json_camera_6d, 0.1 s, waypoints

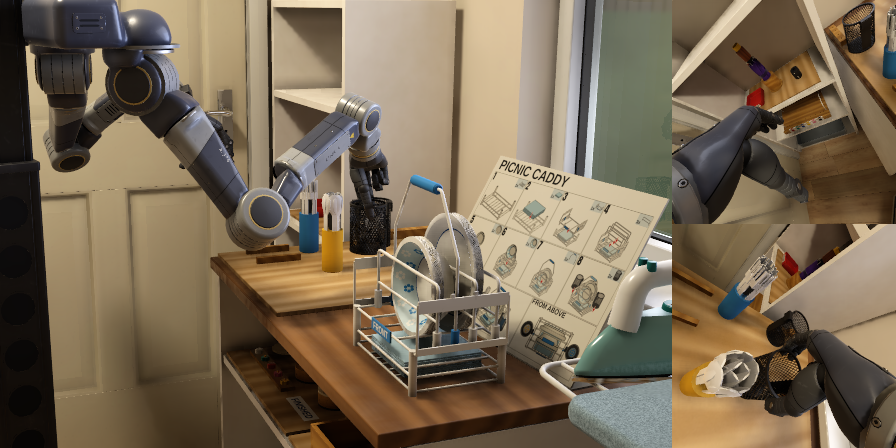R 66 -33 1896, 21 95 24, -3 -24 97, 69, tips 15 5 124, 24 89 126, 6 89 125, -9 41 58, -22 41 52. L -297 -144 2148, -1 97 23, -83 12 -54, 96, tips 15 12 123, 21 -106 124, 4 -106 125, -13 -107 122, -28 -104 102. Base. Camera 530, 0 -97 -23
{"right": {"position": [0.066, -0.033, 1.896], "rotation": [-0.977, 0.210, 0.021, -0.031, -0.243, 0.969], "gripper": 0.069, "thumb": [0.015, 0.005, 0.124], "index": [0.024, 0.089, 0.126], "middle": [0.006, 0.089, 0.125], "ring": [-0.009, 0.041, 0.058], "little": [-0.022, 0.041, 0.052]}, "left": {"position": [-0.297, -0.144, 2.148], "rotation": [0.555, 0.192, -0.810, -0.832, 0.121, -0.541], "gripper": 0.096, "thumb": [0.015, 0.012, 0.123], "index": [0.021, -0.106, 0.124], "middle": [0.004, -0.106, 0.125], "ring": [-0.013, -0.107, 0.122], "little": [-0.028, -0.104, 0.102]}, "base": [0.000, 0.000, 0.000]}

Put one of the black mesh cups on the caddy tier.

{"right": {"position": [0.086, -0.033, 1.854], "rotation": [-0.969, 0.171, 0.180, 0.133, -0.253, 0.958], "gripper": 0.055, "thumb": [0.015, 0.022, 0.124], "index": [0.023, 0.080, 0.125], "middle": [0.006, 0.080, 0.124], "ring": [-0.009, 0.041, 0.057], "little": [-0.021, 0.041, 0.052]}, "left": {"position": [-0.297, -0.144, 2.148], "rotation": [0.555, 0.192, -0.810, -0.832, 0.123, -0.541], "gripper": 0.096, "thumb": [0.015, 0.012, 0.123], "index": [0.021, -0.106, 0.124], "middle": [0.004, -0.106, 0.125], "ring": [-0.013, -0.107, 0.122], "little": [-0.028, -0.104, 0.102]}, "base": [0.000, 0.000, 0.000]}
